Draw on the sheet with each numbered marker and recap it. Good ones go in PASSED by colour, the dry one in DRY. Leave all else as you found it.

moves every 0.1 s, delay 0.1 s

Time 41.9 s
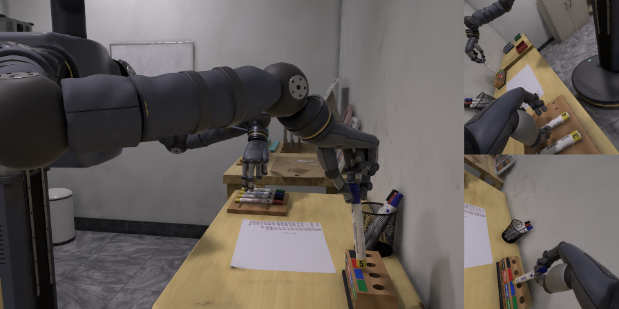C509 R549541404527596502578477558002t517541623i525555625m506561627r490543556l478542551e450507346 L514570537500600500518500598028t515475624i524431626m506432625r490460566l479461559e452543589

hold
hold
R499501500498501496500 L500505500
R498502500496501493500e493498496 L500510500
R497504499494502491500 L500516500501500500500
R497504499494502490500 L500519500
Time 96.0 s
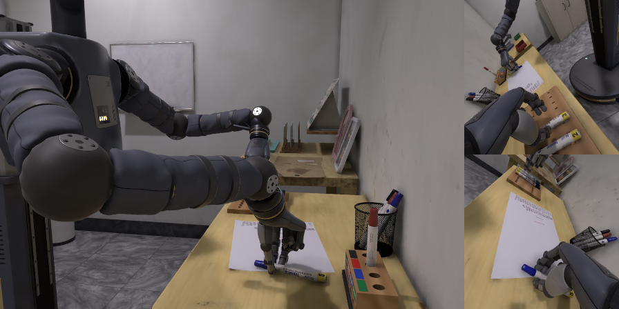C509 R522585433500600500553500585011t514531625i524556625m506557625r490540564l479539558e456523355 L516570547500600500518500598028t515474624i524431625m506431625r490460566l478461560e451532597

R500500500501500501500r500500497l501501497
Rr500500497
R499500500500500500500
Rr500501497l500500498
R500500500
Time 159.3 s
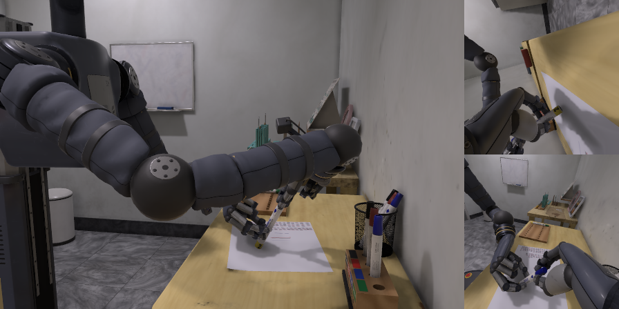C509 R528560454454585524526487596004t516536624i523556625m506556625r490543556l478542551e477534386 L518577459582545465539499592011t516466625i524441625m506441625r490457556l478459551e445567560

R502495499
R502495499t501518493i498490496m499491495
Rt502521492i498489496m499490495
R501497500t502522492i498488496m499489495
Rm500489494
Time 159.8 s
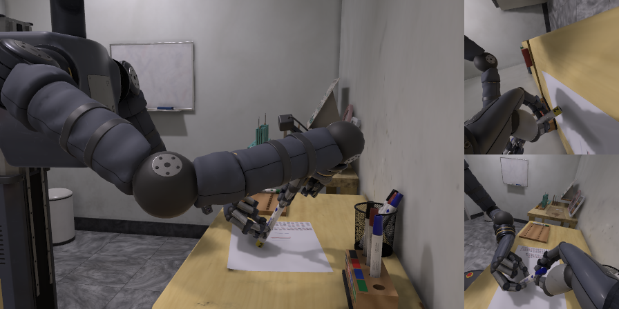C509 R529558454453585524526488596004t515537624i524556625m506557625r490543556l478542551e477533386 L519576459583544465539499592011t515466624i524441625m506440625r490457556l478459551e445567560

Rm500488494
Rt502516494i498491497m500491496
R500500500t500506498i499497499m499497499 L500501500
Rt500499500i500501500m499501500 L500500500t502483494
Rt500498500i500502500m500502500 L500500500500500500500i498509497m500505498
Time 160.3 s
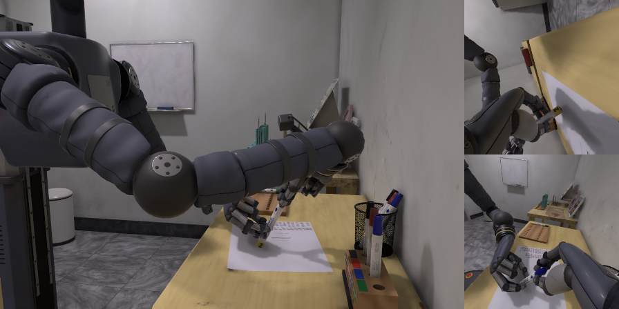C509 R529558454454585524526487596006t516535624i524556626m505556625r490543556l478542551e477533386 L519576459582545465539499592011t515466624i524441625m506440625r490457556l478459551e445567560

R500500500499500499500t500498500i500504500m500504500
R499497501496499495500t500497500i500504500m500505500e500495494 L498498501501500502500
R498494501494500491500t500491500i500511500m500510500r500498504l500499504 L497494502503500505500
R498491500495501489500r500499503l500499503 L495489502504500510500
R498491499498502489500t500495500m501505500r500498506l501498505 L494487502505500513500t502484495
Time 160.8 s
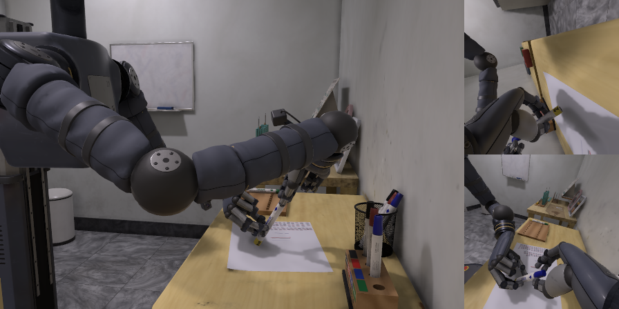C509 R529557454461590519525491596022t515528625i524565626m505566625r490542558l478541553e477531384 L518575459580550466539499592011t515466624i523440626m506440625r490457556l478459551e446567559

R499491499499503488500i499501500r500499504l500500503 L492486503507500516500
R498491499499504487500r500500504l500501503 L493485504508500518500
R497492499499504486500r500500502l500500502 L493485503508500519500
R497495500499504486500r500500502 L494486503508500519500e527490485
R497497500498505487500r500500502 L495486502509500519500e527489483
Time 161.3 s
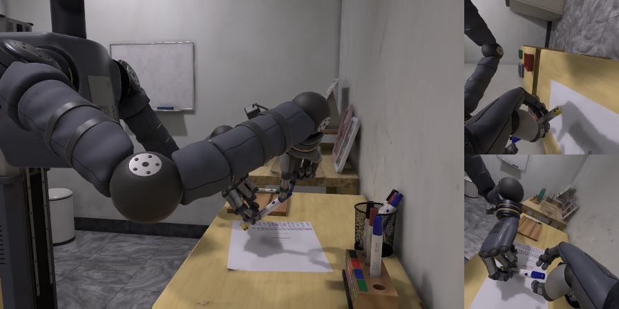C509 R529552454485597518528487595028t515525625i523568626m506568626r490541564l478540558e473532376 L513568461560576474540499592011t515466624i523440626m506440625r490457556l478459551e457564556

R496498500498505487500r500500502l501500501 L496485501508500519500
R496499501498505487500r500499501 L497485501508500518500
R496500501498504489500r500499501 L498487501507500517500
R497500501498504491500l500499501 L499488501506500514500
R498500501498503493500 L499491500505500511500
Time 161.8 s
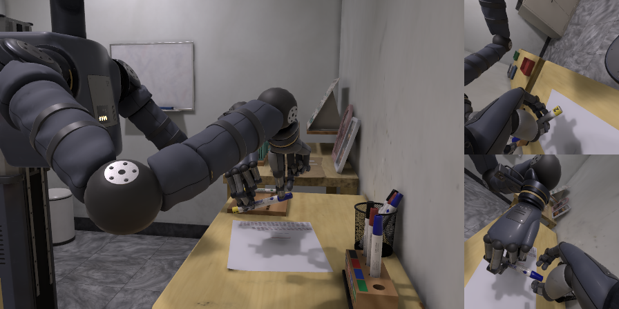C509 R528552454509599514533484593028t515525625i523568626m506568626r490540566l479540559e467533370 L510562462532594486540500592011t515466624i523440626m506440625r490457556l478459551e471557547

R499500501498502495500 L499494500503500506500
L500498500
R500500500500500500500
hold
hold
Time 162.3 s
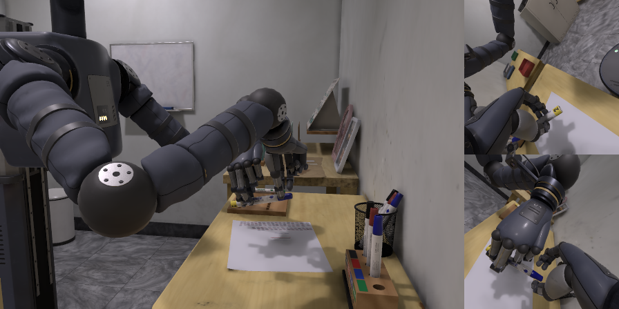C509 R528552454514598512534483592028t515525625i523568626m506568626r490540566l478539559e465533369 L510560463525596490540499592011t515466624i523440626m506440625r490457556l478459551e475554544

R500502500
R500504500
R501506500501501501500
R501507500501502501500t500502500i500498500m500499500
R501507500i500499500m500498500
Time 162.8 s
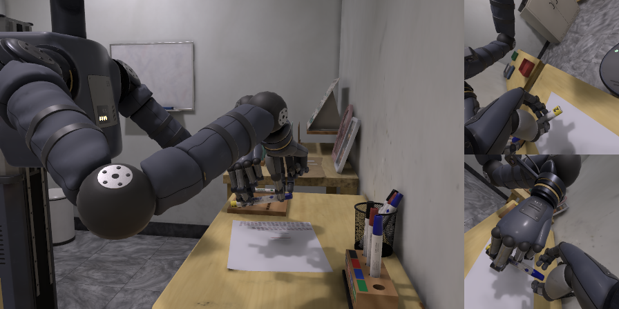C509 R528554454514598513535483592028t515525625i523568626m506568626r490540566l478539559e465534369 L510560462525596490540499592011t515466624i523440626m506440625r490457556l478459551e475554544

R500505500
hold
hold
R500500500t500505500i500494500m500495500
hold
Rt500505500i500493500m500494500
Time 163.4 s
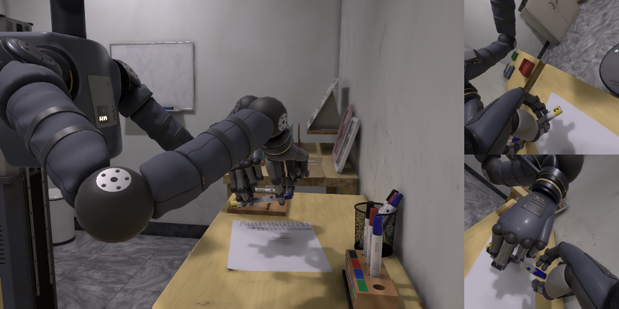C509 R528555454514598513536483592022t515528625i523565626m506565626r490540566l478539559e464535369 L510560462525596490540499592011t515466624i523440626m506440625r490457556l478459551e475554544

Rt500505500i500493500m500494500
Rt500505500i500493500m500494500
Rt499500500i500498499m500494500
Rt500505498i499495498m500498499 Lt503485495m499507497
Rt501513496i499493497m500497497r500500498l501501498
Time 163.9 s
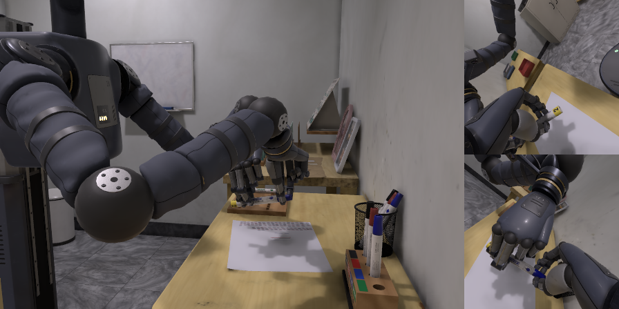C509 R529555454514598513536483592011t515531625i524558627m506557626r490540566l478539559e464535369 L510560462525596490540499592011t515466624i523440626m506440625r490457556l478459551e475554544

Rt501519494i499491497m500495496r500500497
Rt501519494i498490497m499493497r500500497l501500497
Rr500500497l500500498
Rt502517494m499493497r500500497l500500498
Ri498489496r500500497l501501498
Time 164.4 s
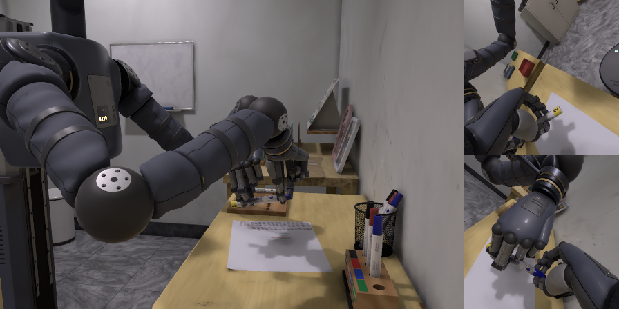C509 R529555454514598513536483592009t515534625i524558626m506557625r490540562l479540556e464535369 L510560462525596490540499592011t515466624i523440626m505440625r490457556l478459551e475554544

hold
Rr500501497l500501498
hold
Rr500501497l500500498
Lt502488497i499507498m500505498
Rr500501498l500501498 Lt501496499i500502499m500502499
Lt500501500i500499500m500499500
Lt500502500i500498500m500498500
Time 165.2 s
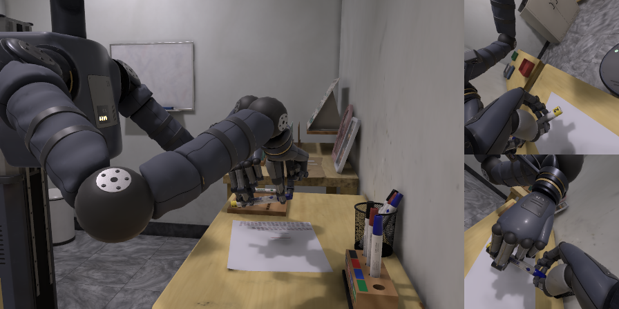C509 R529555454514598513536483592008t515534624i524557626m506557625r490541557l479541552e464535369 L510560462525596490540499591012t515467625i524440626m506440625r490457556l478459551e475554544

Rr499502499 Lt500503500i500497500m500497500
Lt500504500i500496500m500496500
Lt500506500i500493500m500494500r500502504l500501502
Li500495500r500501503l500502505
Lr500502506l500501504
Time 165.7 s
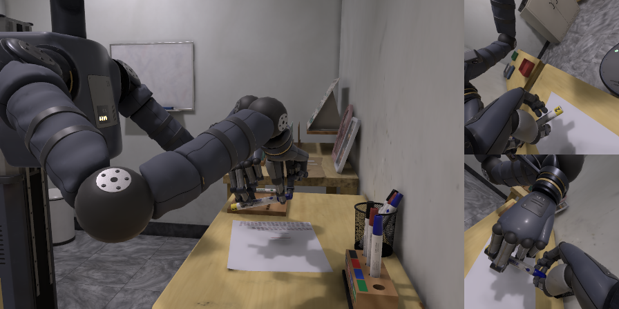C509 R528555454514598513536483592008t515534624i524557626m506557625r490543556l478542551e464535369 L510560462525596490540499592023t514472625i524434626m506434625r490457557l478459552e475554544

Lm501499500r500501504
Lr500500504l501500502
Lr500500502
Lr500500502l500500502
L499496500r500500502l500500502
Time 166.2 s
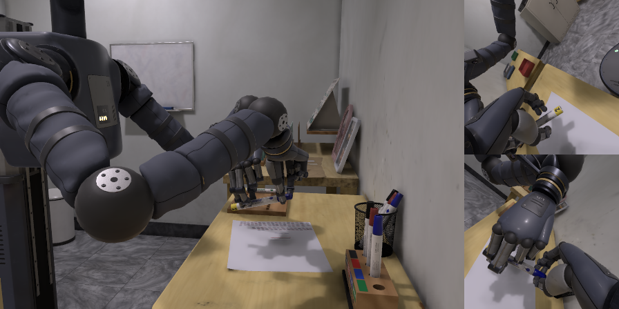C509 R529555454514598513536483592008t515534624i524557626m506557625r490543556l478542551e464535369 L510560462525596490540499592028t514475625i524432626m507431625r490459564l479460557e475554544

L498491501r500500502
R504500498 L496483503r500501501
R508501495 L496479506500499501500r500501501
R510502489501502500500 L498481515l500501501
R508503482501505500500 L500487525501499502500
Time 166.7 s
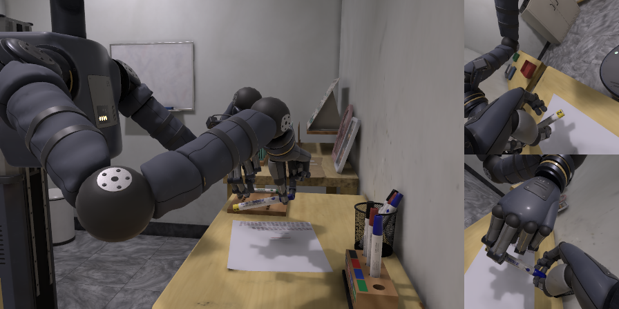C509 R530556453514598513536483592008t515534624i524557626m506557625r490543556l478542551e465535369 L508554464525596490540499592028t514475625i524432626m507431625r490460566l478460559e477552544

R497502471502508500500 L503495537501498503500
R485501462503512500500 L505500546501497503500e488501529
R475501457503515500500 L505503550501496504500l501500500
R470500454503516499500e448486460 L505504550501497504500
R469500452504516499500e443478460 L506504551502497504500e486487544
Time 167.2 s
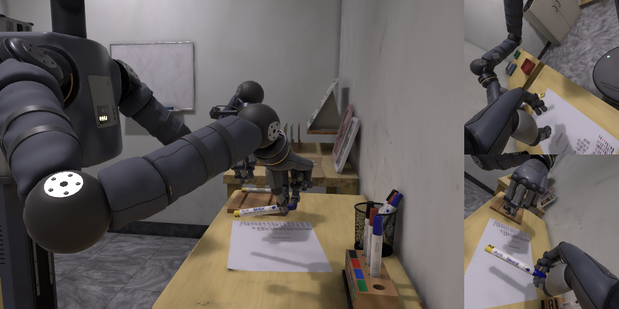C509 R527557437516598514551479583008t515534624i524557626m506557625r490543556l478542551e451534357 L510551484521597492536500593028t514475625i524432626m507431625r490460566l478461560e473551557

R470500452504516500500 L507504551502497504500e486484544
R470500453504516500500 L507504551501496504500
R470500453504517500500 L506506550501496504500
R469501452503517500500 L506508550502497504500
R470501453503516500500 L506510549502497504500
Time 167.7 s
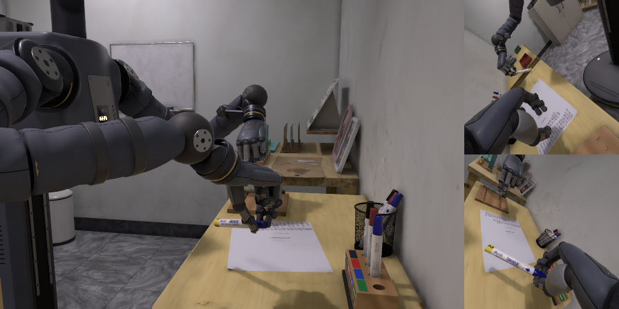C509 R511556411523596516574473562008t515534624i524557626m506557625r490543556l478542551e420515338 L513554511514599495530501596028t514475625i524432626m507431625r490460566l479461560e464545577

R474501456503515499500 L506512546501497503500
R476502459503514499500 L506513543501497503500
R477503461504514500500 L506514540501498503500
R478504460504514500500 L505513538502498503500
R478507458503514500500 L504512539502497503500
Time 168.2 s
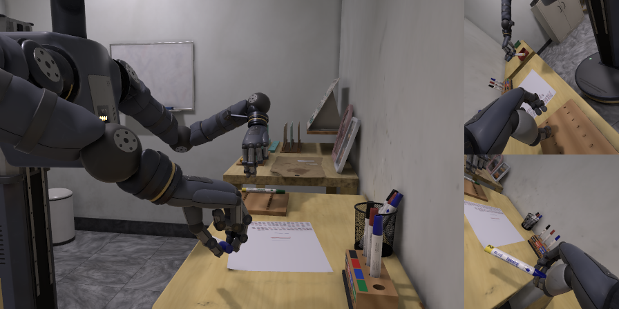C509 R497557388528595514587469538008t515534624i524557626m506557625r490543556l478542551e402481337 L516560535508600497525501597028t514475625i524432626m507431625r490460566l479461560e455541588

R476509455503515500500 L505513543502497503500
R475510453504517500500 L506515547501497503500e492484515
R474509452504517500500 L506515546501497503500e494483514
R474509451504517500500 L505513542501497503500
R475509450504517500500 L504510531501498502500
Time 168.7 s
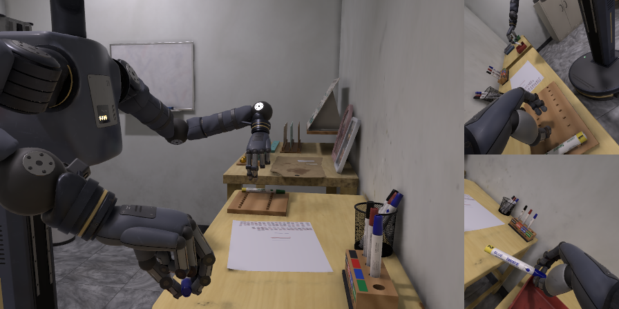C509 R485561364533594512594466510008t515534624i524557626m506557625r490543556l478542551e380483342 L518567558503600499519501598028t514475625i524432626m507431625r490460566l479461560e451535595

R476509451504517500500 L503506520501499501500
R476509453503516500500 L501503509
R478507458503515499500
R484505468502511500500 L500500500501500500500
R490503479501507500500
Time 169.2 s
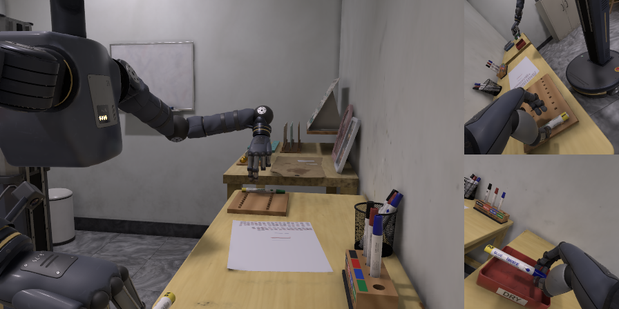C509 R472565338537593508592466479008t515534624i524557626m506557625r490543556l478542551e367486349 L519570568500600499518501598028t514475625i524432626m507431625r490460566l479461560e451534596

R495502490
R499500497500502500500
R500500500
R500500500500500500500
R500500500
